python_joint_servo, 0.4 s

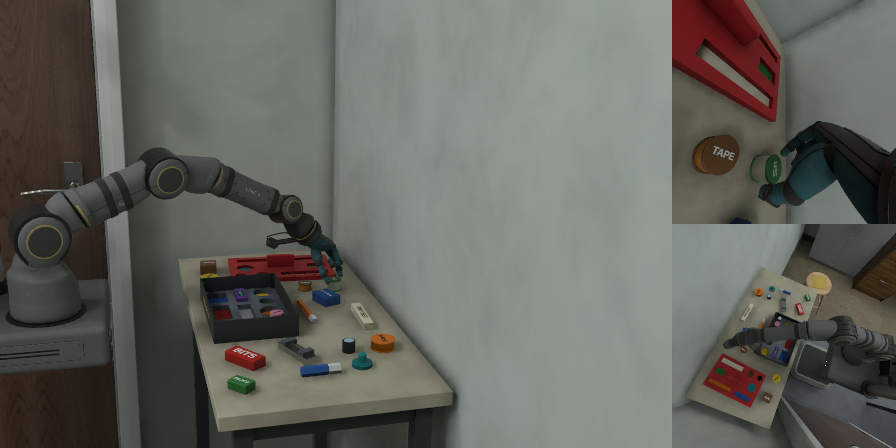R joints -14 61 9 57 -21 19 -21, 686 201 34, 29 -29 -91, 70 71 0, 28, tips 13 11 105, 13 67 105, 5 36 62. Torso joints 510. Base. Camera 222 -1632 703, 24 93 -28, 97 -24 1
arm.servo_j([-0.246, 1.069, 0.154, 1.002, -0.362, 0.336, -0.368])
arm.gripper.move(0.028)
arm.move_thumb(0.013, 0.011, 0.105)
arm.move_index(0.013, 0.067, 0.105)
arm.move_middle(0.005, 0.036, 0.062)
torso.move(0.510)
base.move(0.000, 0.000, 0.000)

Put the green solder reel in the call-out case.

arm.servo_j([-0.248, 1.087, 0.150, 0.999, -0.363, 0.320, -0.364])
arm.gripper.move(0.026)
arm.move_thumb(0.013, 0.014, 0.105)
arm.move_index(0.013, 0.064, 0.105)
